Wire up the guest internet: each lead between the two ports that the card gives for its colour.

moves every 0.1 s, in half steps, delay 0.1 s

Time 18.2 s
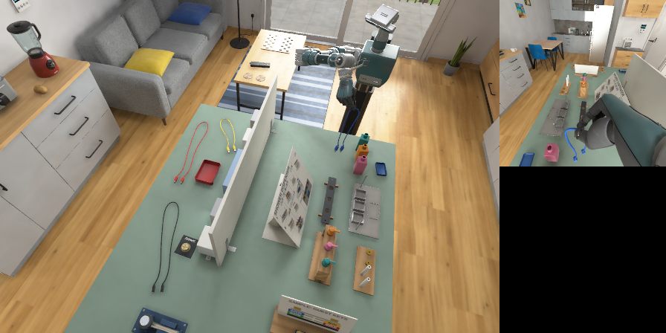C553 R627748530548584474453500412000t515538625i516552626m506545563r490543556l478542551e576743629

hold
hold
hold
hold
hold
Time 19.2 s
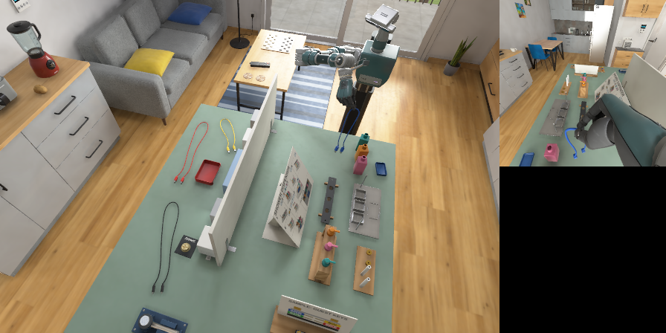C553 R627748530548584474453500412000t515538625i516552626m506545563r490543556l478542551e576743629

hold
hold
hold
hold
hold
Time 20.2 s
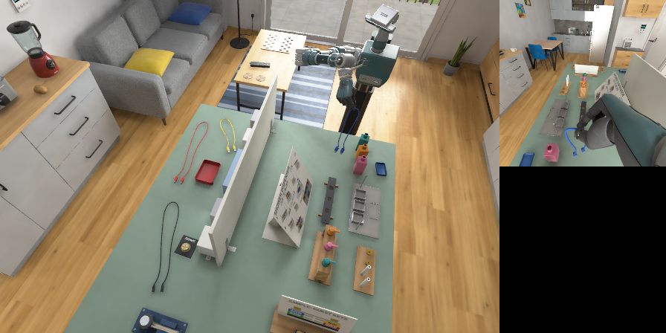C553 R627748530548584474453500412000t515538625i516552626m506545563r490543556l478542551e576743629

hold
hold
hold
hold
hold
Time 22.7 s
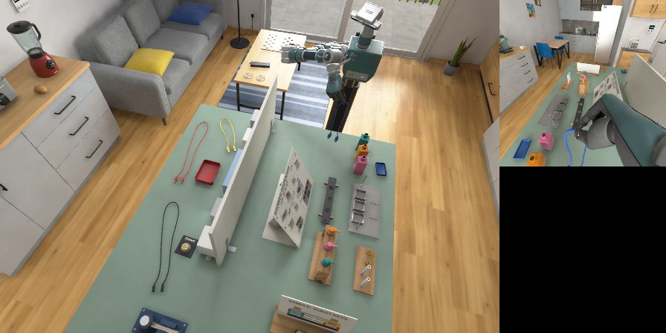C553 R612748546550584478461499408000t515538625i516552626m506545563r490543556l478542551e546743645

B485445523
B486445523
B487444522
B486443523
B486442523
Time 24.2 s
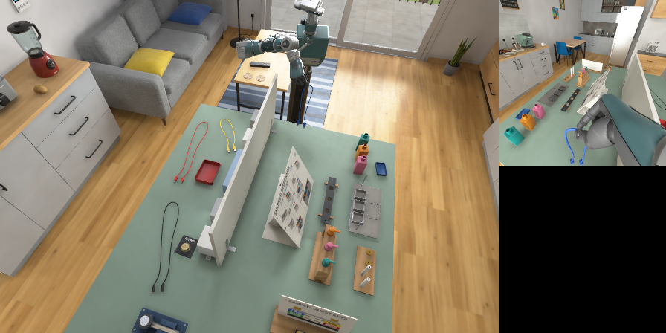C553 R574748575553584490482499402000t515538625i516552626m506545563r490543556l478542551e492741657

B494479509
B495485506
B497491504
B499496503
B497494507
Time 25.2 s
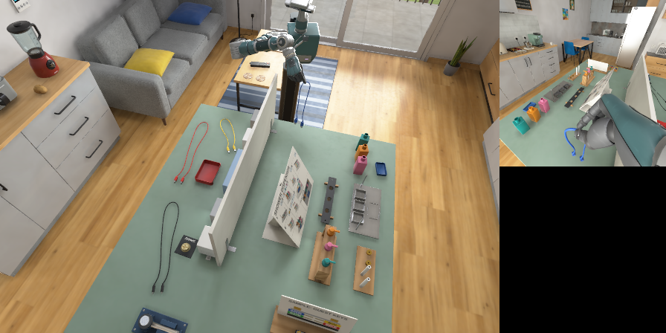C553 R572748583554584496494499400000t515538625i516552626m506545563r490543556l478542551e479742655

B477449559
B477448560
B477448559
B478451556
B480456551
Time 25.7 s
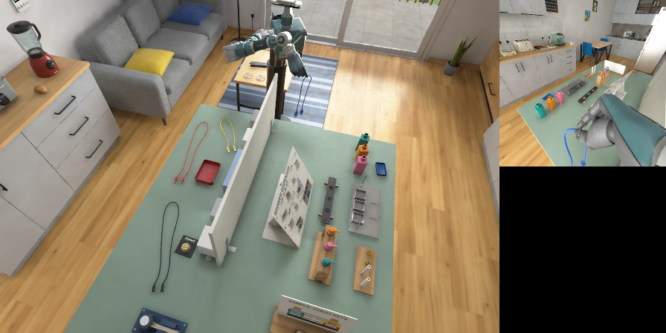C553 R575748594554584506513499401000t515538625i516552626m506545563r490543556l478542551e472742648

B482463545
B484472537
B488482527
B493492515
B494496509
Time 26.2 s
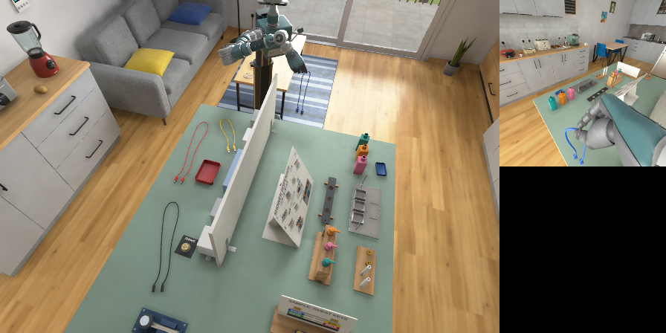C553 R575748603553584514526499404000t515538625i516552626m506545563r490543556l478542551e469741641

B490492513
B481481526
B470467543
B459454559
B452445571
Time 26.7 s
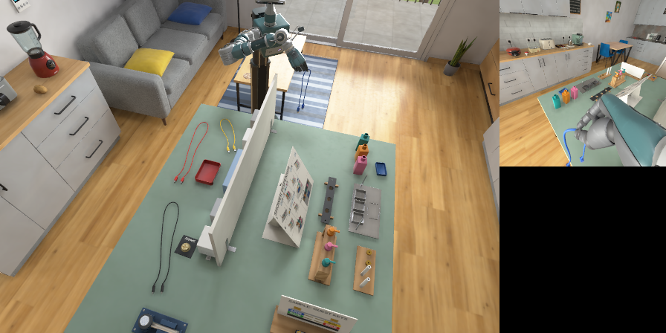C553 R576748610552584517532500405000t515538625i516552626m506545563r490543556l478542551e467741641

B451441573
B454442569
B458446563
B462452557
B467458549
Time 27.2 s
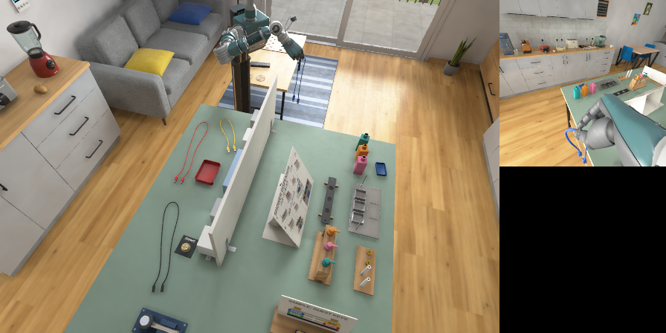C553 R572747636547584528552499415000t515538625i516552626m506545563r490543556l478542551e462741641

B471466539
R539508510500500503500 B478475532
B486485522
B495494510
B497496503
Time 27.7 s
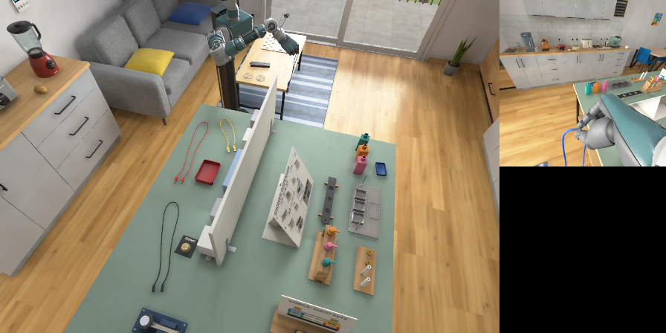C553 R568748649542584534563499423000t515537625i516552626m506545563r490543556l478542551e464741641

B493493505
B485486511
B479480517
B473474521
B469469526
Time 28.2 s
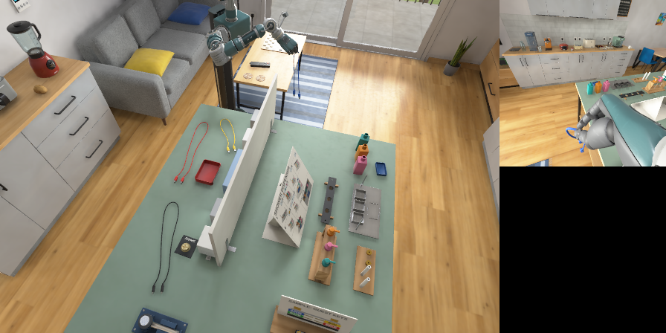C553 R564748652542584535565499424000t515537625i516552626m506545563r490543556l478542551e459741641

B465464530
B461460533
R503502503 B458457536
B455454539
B452451541
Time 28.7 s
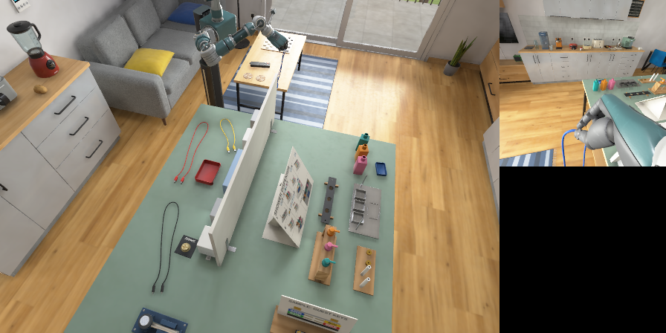C553 R547748664537584540574499433000t515537625i516552626m506545563r490543556l478542551e443741640

B450449543
B448448544
B448447545
B448446545
B449447545
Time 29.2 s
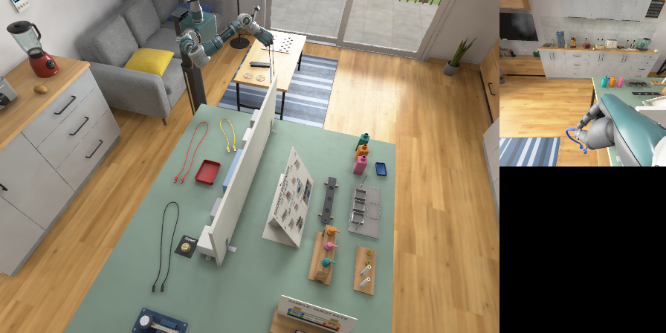C553 R527749677530584545583500445000t515537625i516552626m506545563r490543556l478542551e423741636

B449447543
B450449541
B450452539
B454455539
B460457536
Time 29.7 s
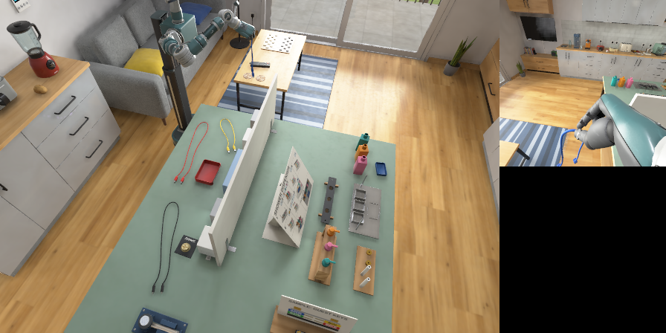C553 R499746687525584548590498457000t515537625i516552626m506545563r490543556l478542551e405742629

B464461532
B468467528
B471472524
B476477520
B482482515
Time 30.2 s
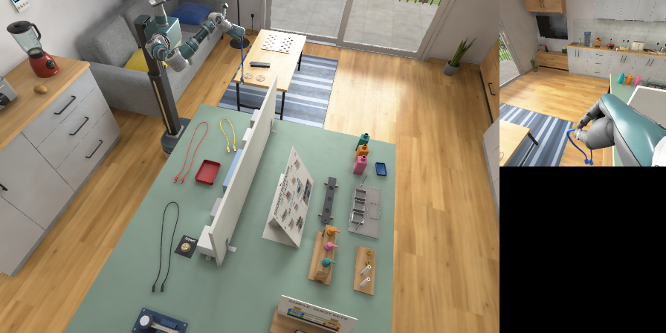C553 R482748689518584551595499468000t515537625i516552626m506545563r490543556l478542551e393743621

B488488511
B493494506
B497497502
B499495501
B499489502
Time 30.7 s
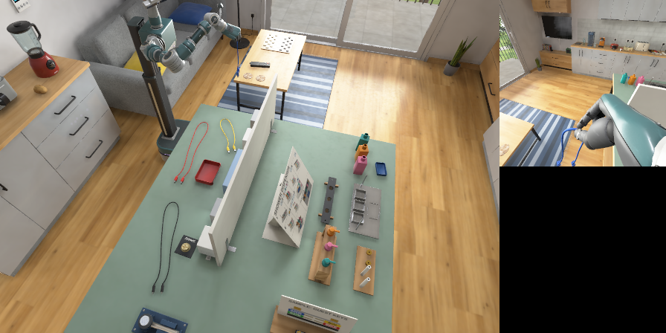C553 R478748689517584552595500470000t515537625i516552626m506545563r490543556l478542551e391743620

B497481503
B496474503
B495469504
B495464506
B494459507
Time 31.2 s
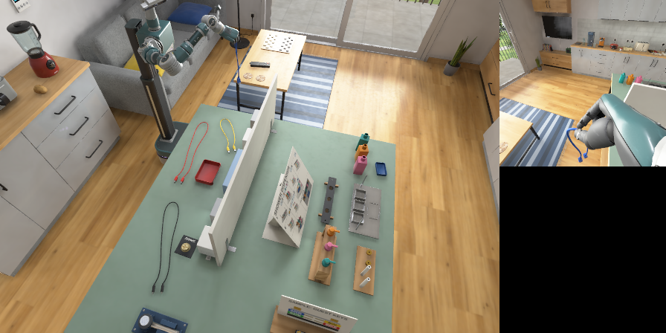C553 R475748681516584552596500471000t515537625i516552626m506545563r490543556l478542551e388743611

B494455507
B493451507
B493448508
B492446509
B492444509
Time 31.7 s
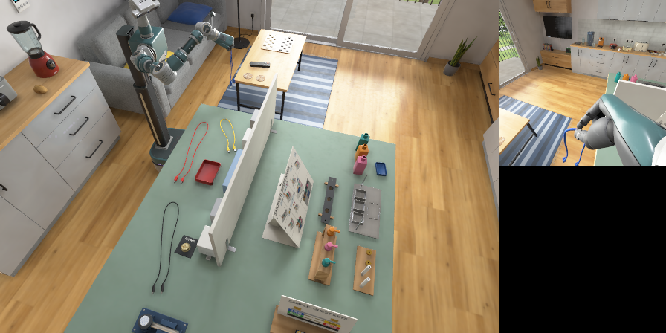C553 R467748661515584553596500474000t515537625i516552626m506545563r490543556l478542551e381743586

B492443508
B492442509
B492443509
B492444509
B492446508
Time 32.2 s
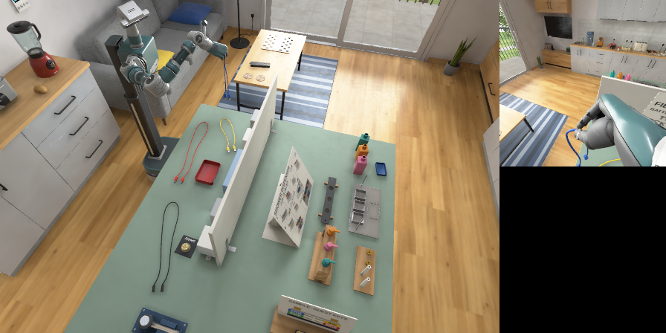C553 R459748640513584553597500477000t515537625i516552626m506545563r490543556l478542551e377743565

B493448508
B493452508
B494456507
B494460506
B495465505
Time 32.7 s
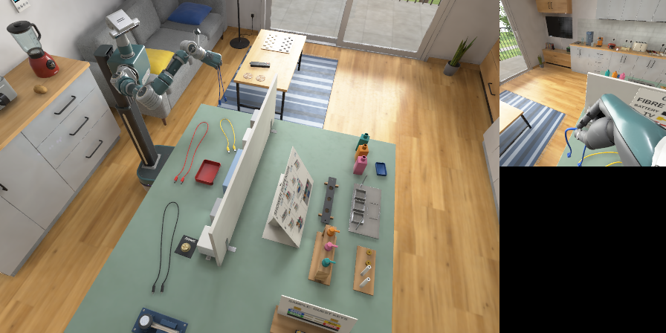C553 R452748618512584553598500479000t515537625i516552626m506545563r490543556l478542551e371743539

B496470505
B497476504
B497482503
B498489501
hold
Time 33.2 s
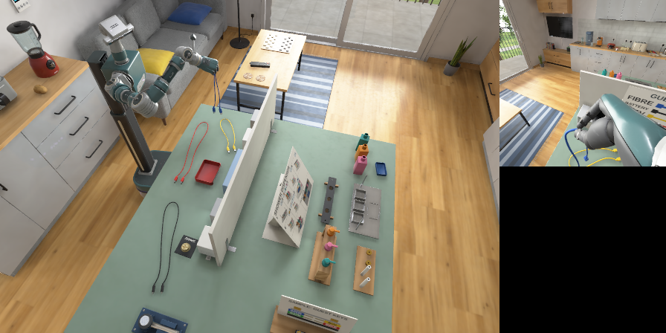C553 R449748607511584554598500481000t515537625i516552626m506545563r490543556l478542551e369743528

hold
hold
B500500500
hold
hold
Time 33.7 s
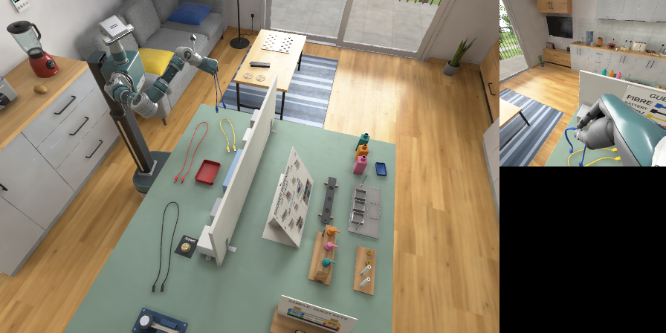C553 R449748607511584553598500481000t515537625i516552626m506545563r490543556l478542551e369743528

hold
hold
hold
hold
hold
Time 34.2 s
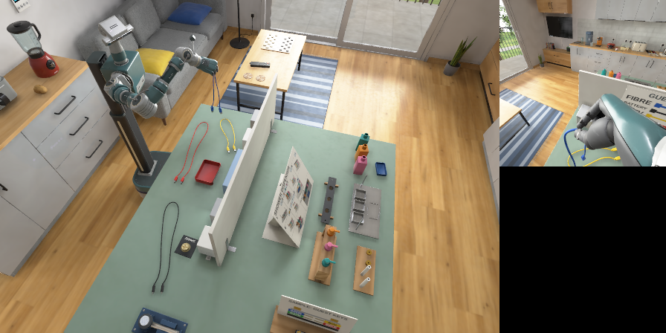C553 R449748606511584553598500481000t515537625i516552626m506545563r490543556l478542551e369743528

hold
hold
hold
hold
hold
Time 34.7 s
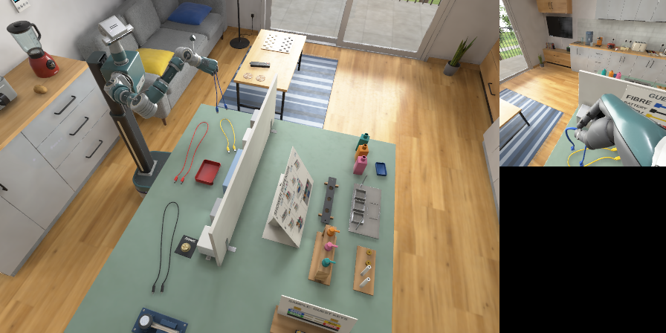C553 R449748606511584553598500481000t515537625i516552626m506545563r490543556l478542551e369743528

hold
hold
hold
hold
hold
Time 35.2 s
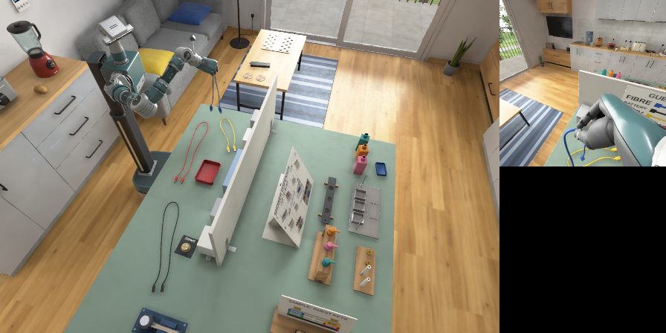C553 R449748606511584553598500481000t515537625i516552626m506545563r490543556l478542551e369743528

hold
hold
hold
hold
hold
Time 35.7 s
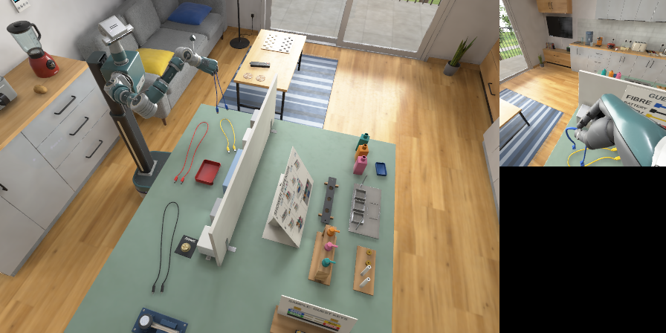C553 R449748606511584553598500481000t515537625i516552626m506545563r490543556l478542551e369743528

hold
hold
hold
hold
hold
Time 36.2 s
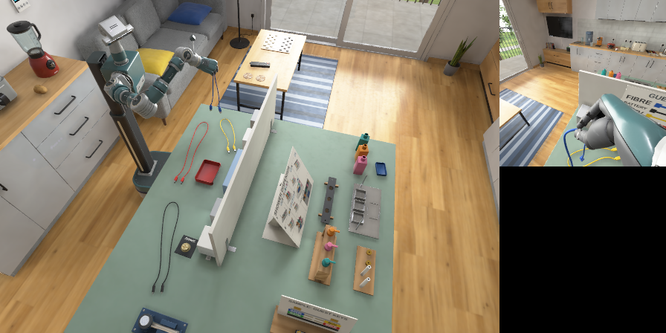C553 R449748606511584553598500481000t515537625i516552626m506545563r490543556l478542551e369743528

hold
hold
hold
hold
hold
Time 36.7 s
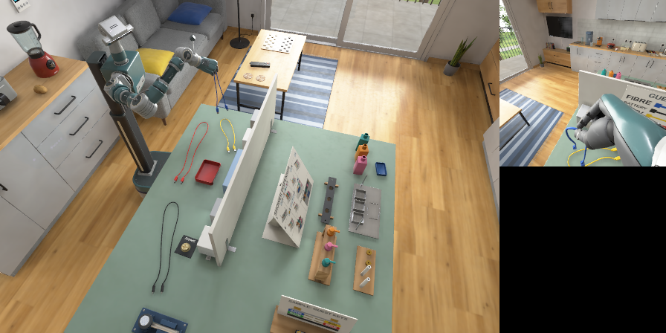C553 R449748606511584553598500481000t515537625i516552626m506545563r490543556l478542551e369743528

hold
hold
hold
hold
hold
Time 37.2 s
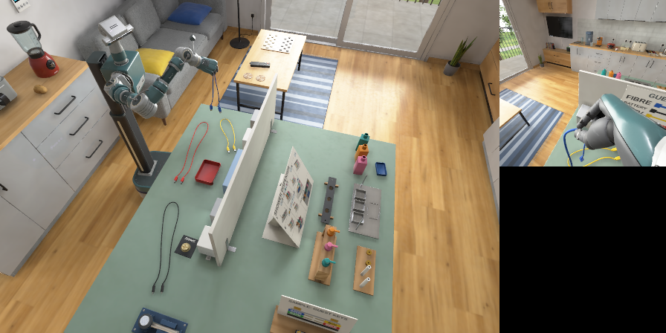C553 R449748606511584553598500481000t515537625i516552626m506545563r490543556l478542551e369743528

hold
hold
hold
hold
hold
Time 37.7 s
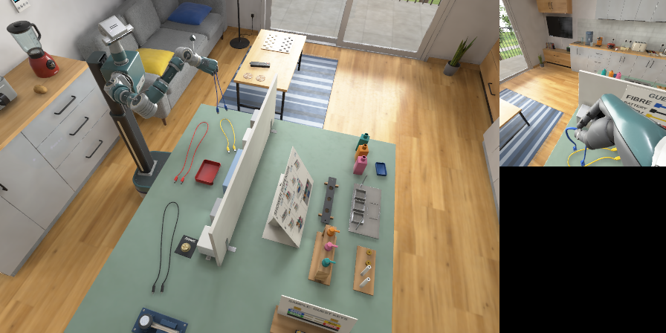C553 R449748606511584553598500481000t515537625i516552626m506545563r490543556l478542551e369743528

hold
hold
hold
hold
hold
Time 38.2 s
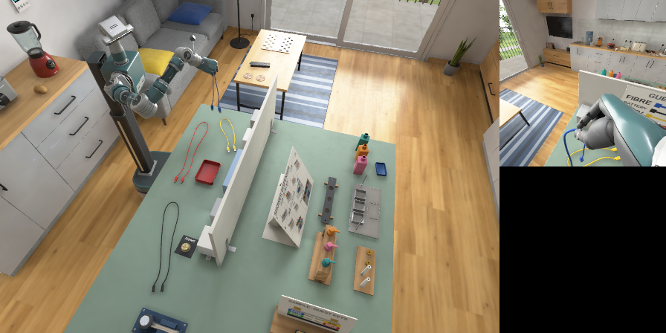C553 R449748606511584553598500481000t515537625i516552626m506545563r490543556l478542551e369743528

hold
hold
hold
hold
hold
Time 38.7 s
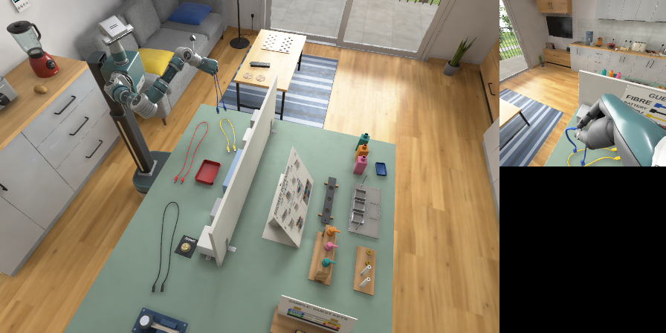C553 R449748606511584553598500481000t515537625i516552626m506545563r490543556l478542551e369743528

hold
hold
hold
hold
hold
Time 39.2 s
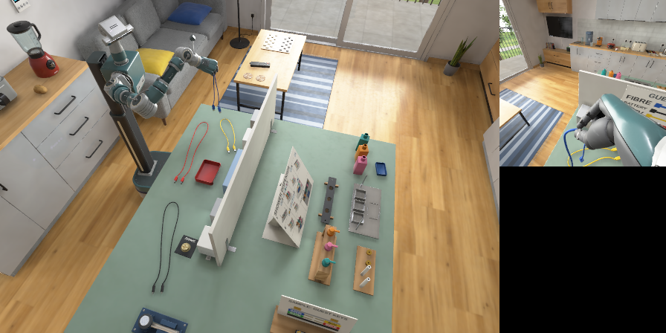C553 R449748606511584553598500481000t515537625i516552626m506545563r490543556l478542551e369743528

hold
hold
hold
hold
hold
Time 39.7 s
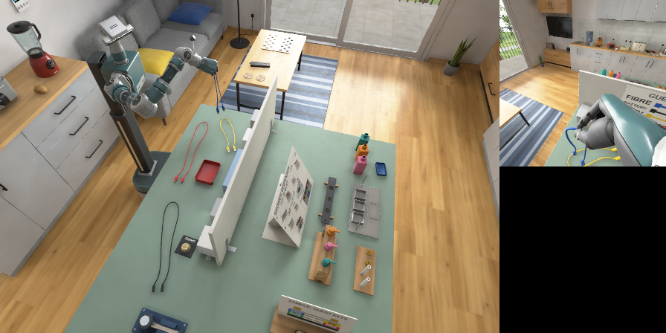C553 R449748606511584553598500481000t515537625i516552626m506545563r490543556l478542551e369743528

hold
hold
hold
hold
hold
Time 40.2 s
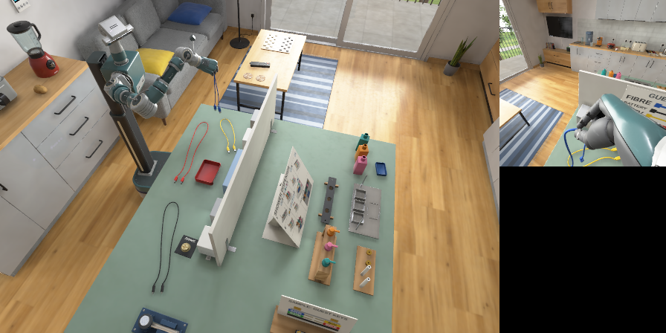C553 R449748606511584553598500481000t515537625i516552626m506545563r490543556l478542551e369743528

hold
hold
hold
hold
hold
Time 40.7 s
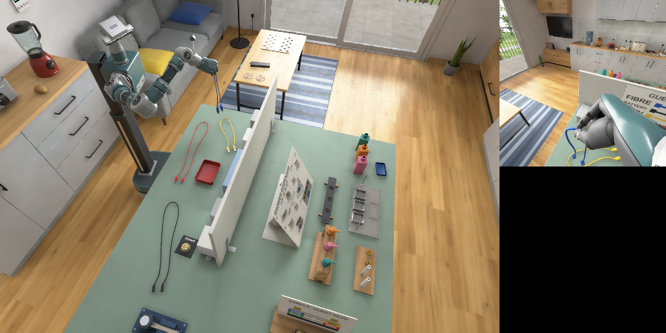C553 R449748606511584553598500481000t515537625i516552626m506545563r490543556l478542551e369743528

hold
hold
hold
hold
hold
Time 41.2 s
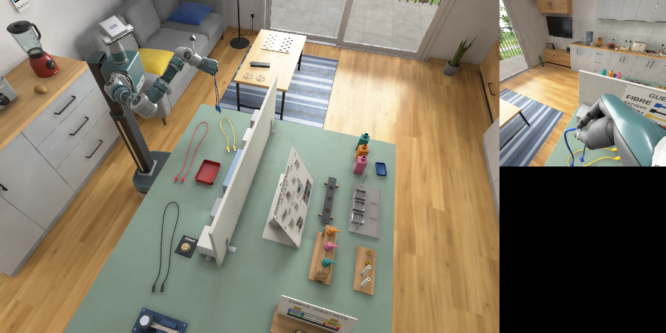C553 R449748606511584553598500481000t515537625i516552626m506545563r490543556l478542551e369743528

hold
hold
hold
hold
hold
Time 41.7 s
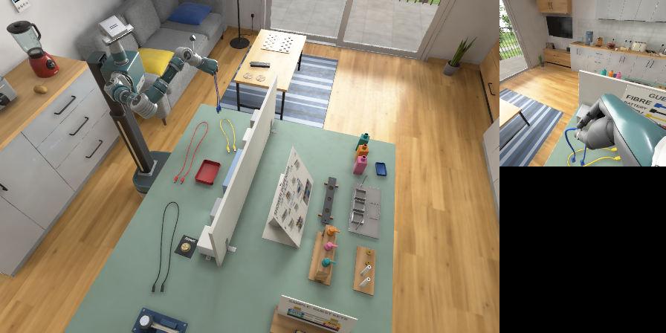C553 R449748606511584553598500481000t515537625i516552626m506545563r490543556l478542551e369743528

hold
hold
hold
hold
R506502500
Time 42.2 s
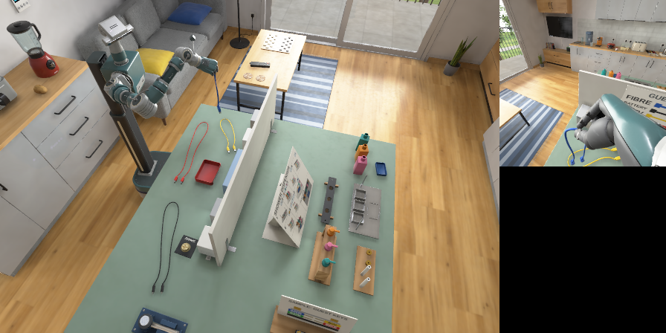C553 R449748606511584553598500481000t515537625i516552626m506545563r490543556l478542551e369743528

R517506498500502500500
R537516493
R553522489500504500500
R567528484500506500500
R573530482500506500500
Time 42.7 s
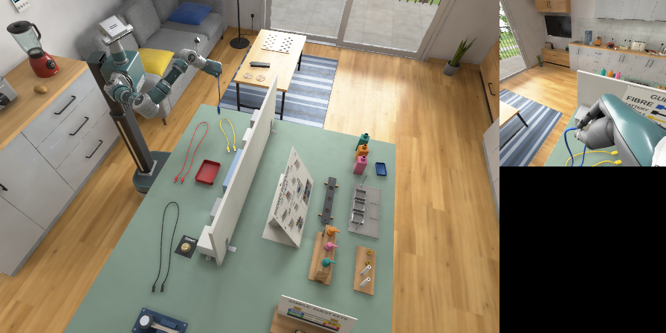C553 R457752604512584553598500479000t515537625i516552626m506545563r490543556l478542551e373745531

R577532480499506499500
R577532480499506499500e530514532
R576532482499506499500e526510534
R570534484500506500500
R553538489500506500500
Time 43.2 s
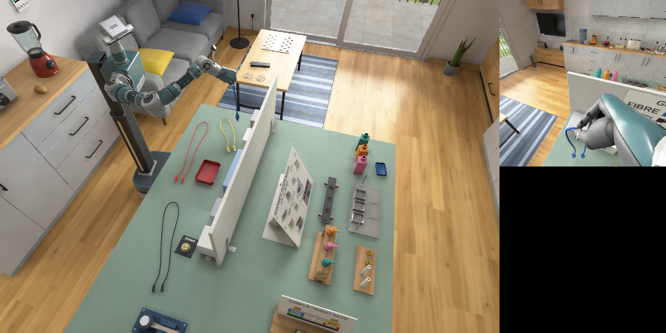C553 R478760599514584552597500474000t515537625i516552626m506545563r490543556l478542551e380749539

R533542494
R506548500
R486554505500502497500
R470556509
R463558513
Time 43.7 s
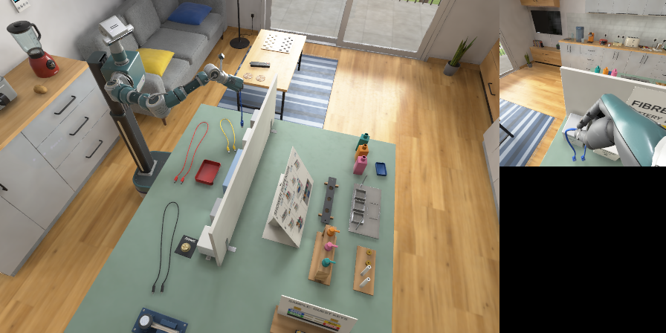C553 R482773598516584552596500472000t515537625i516552626m506545563r490543556l478542551e380755537

R455558517e479520468
R450558519e480522470
R443556518e476520468
R441558519e480528472
R440560518e478524474
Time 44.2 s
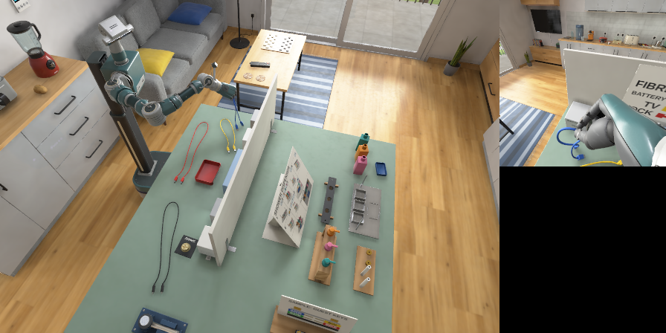C553 R470788601516584552596499472000t515537625i516552626m506545563r490543556l478542551e374761529

R440558520
R438560522
R440556520
R440558520
R438560519
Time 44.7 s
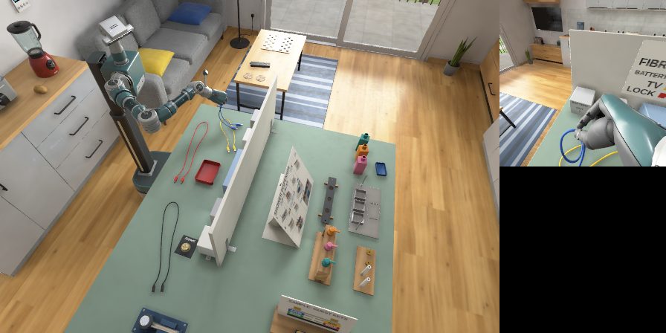C553 R457801605516584552596499472000t515537625i516552626m506545563r490543556l478542551e370766524

R440558520
R443558518
R446556518499500501500
R448556518e488524492
R448554518
